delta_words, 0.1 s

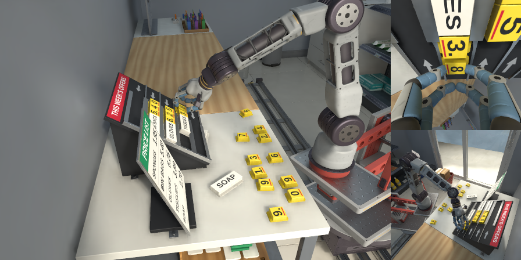R -66 524 993, -55 72 42, -81 -57 -9, 31, tips 18 -23 146, 18 23 146, -18 7 141, -18 -8 141. Base. Camera 629, -2 55 84, 100 4 0

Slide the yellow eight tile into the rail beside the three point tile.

R right 1 down 1 near 9 tipnear 1 cw 1 close 15t500513496i500481494m500500499r500501500 B500500500
